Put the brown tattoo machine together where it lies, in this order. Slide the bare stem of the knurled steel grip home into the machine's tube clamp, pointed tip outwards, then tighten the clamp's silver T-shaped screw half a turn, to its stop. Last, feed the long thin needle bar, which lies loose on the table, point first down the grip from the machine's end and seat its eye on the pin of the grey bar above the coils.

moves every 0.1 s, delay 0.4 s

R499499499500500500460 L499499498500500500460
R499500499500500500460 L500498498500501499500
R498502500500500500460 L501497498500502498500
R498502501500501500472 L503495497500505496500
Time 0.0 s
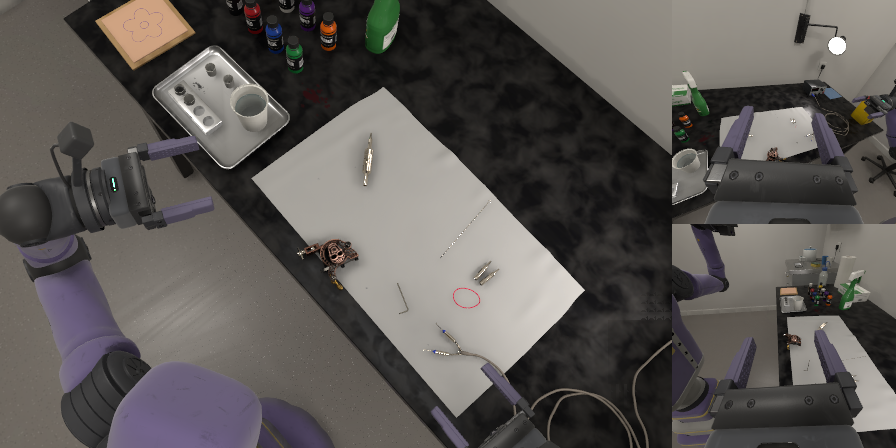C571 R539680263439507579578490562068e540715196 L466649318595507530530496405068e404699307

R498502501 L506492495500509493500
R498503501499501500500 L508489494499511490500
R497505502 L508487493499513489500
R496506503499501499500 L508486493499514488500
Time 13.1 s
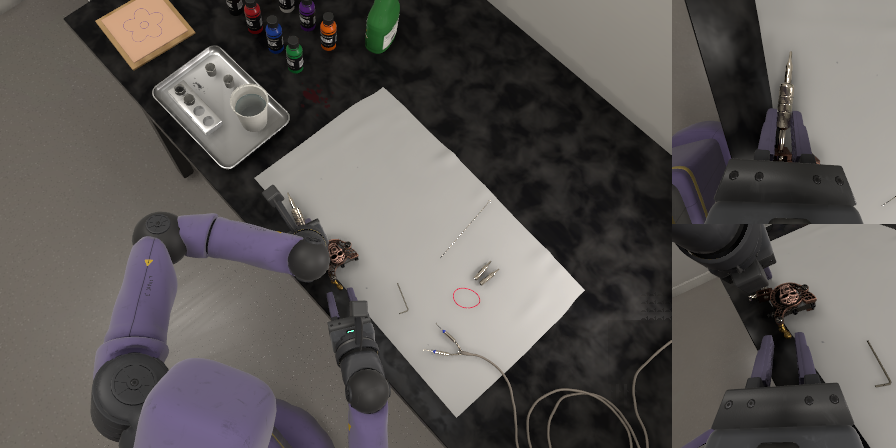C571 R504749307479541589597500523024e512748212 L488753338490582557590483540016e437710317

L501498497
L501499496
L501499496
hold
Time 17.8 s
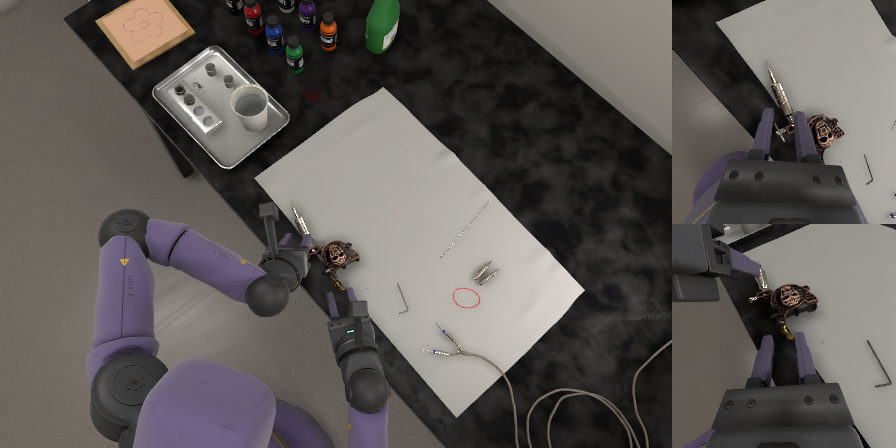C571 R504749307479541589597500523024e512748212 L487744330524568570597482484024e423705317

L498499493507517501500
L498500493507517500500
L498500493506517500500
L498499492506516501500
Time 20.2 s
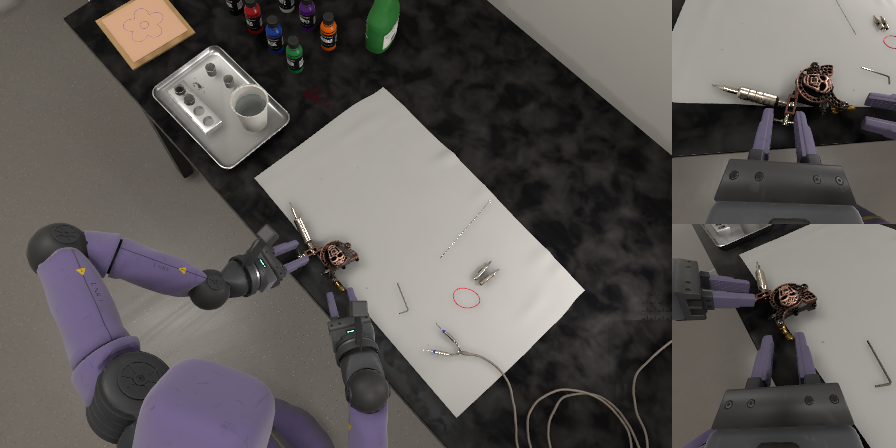C571 R504749307479541589597500523024e512748212 L488751326572550548555500416024e405700310

L501501499496502500500
L501499499493504500500
L501499499489505500500
L501499499487506500500
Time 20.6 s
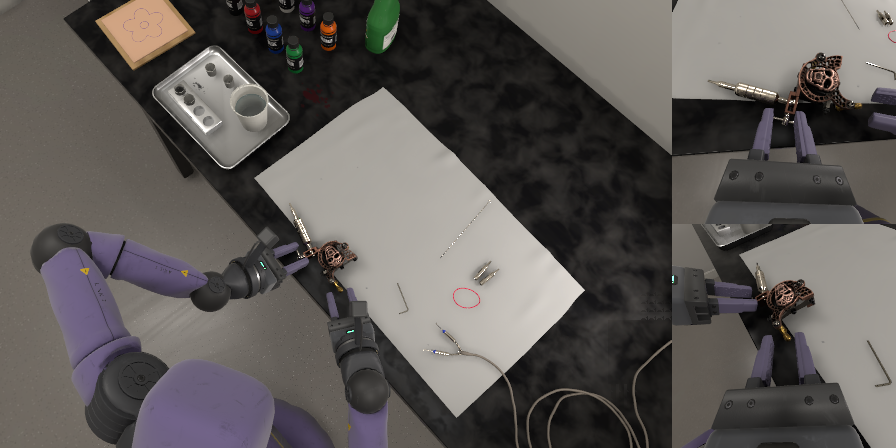C571 R504749307479541589597500523024e512748212 L487753326573550546554499416024e405701310

L501498498485507499500
L501498498486507499500
L501498498488506499500
L500499497489505499500
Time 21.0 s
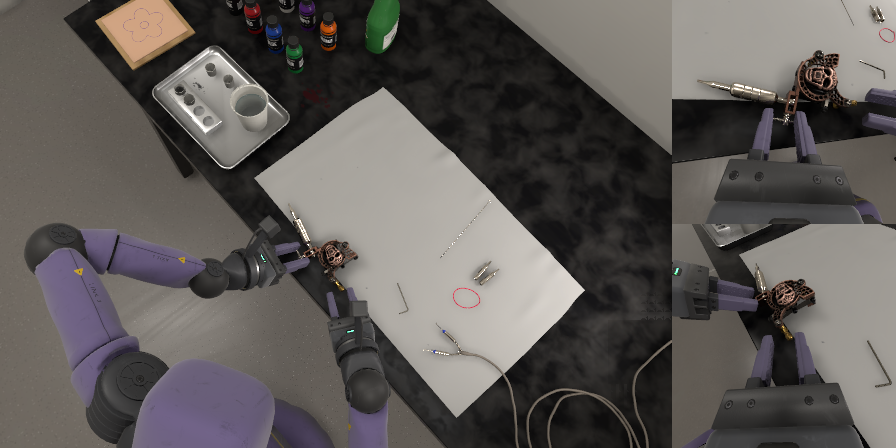C571 R504749307479541589597500523024e512748212 L488753326576557532548486413024e403699309

L500498498492504499500
L501498498495503499500
L501498497497502500500
hold
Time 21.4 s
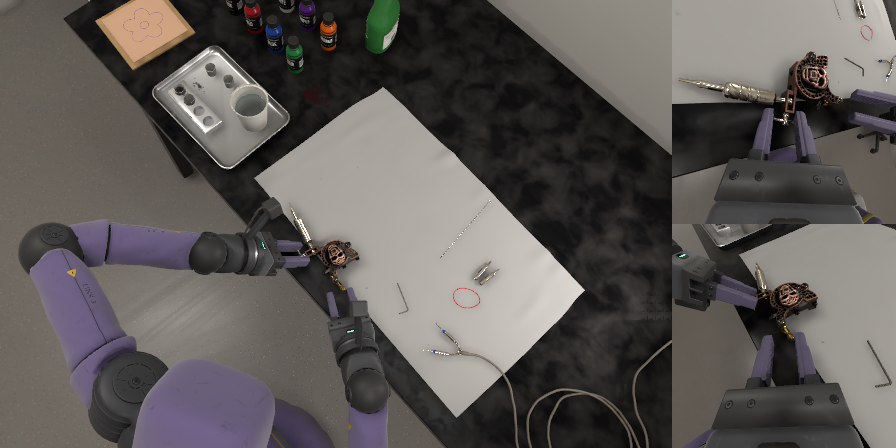C571 R504749307479541589597500523024e512748212 L488753326579560512539466414024e403697309

hold
hold
hold
hold
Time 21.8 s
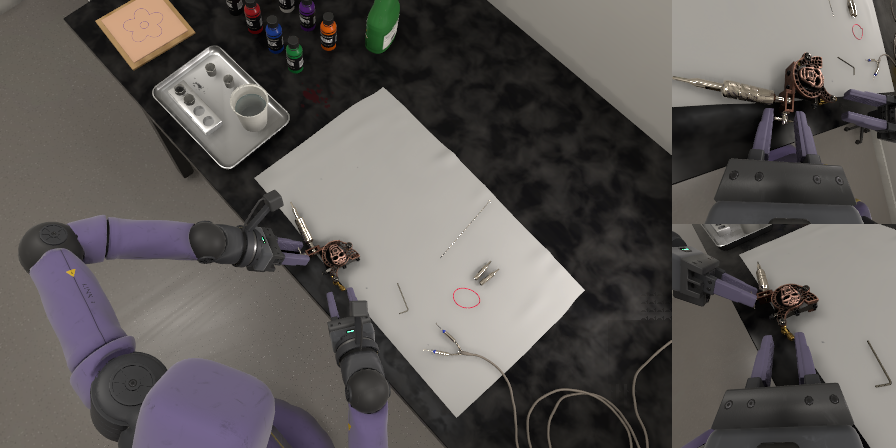C571 R504749307479541589597500523024e512748212 L489752326580560508537463415024e403697309

L501500497
hold
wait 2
R499498503500499499476
R499496509498496499500
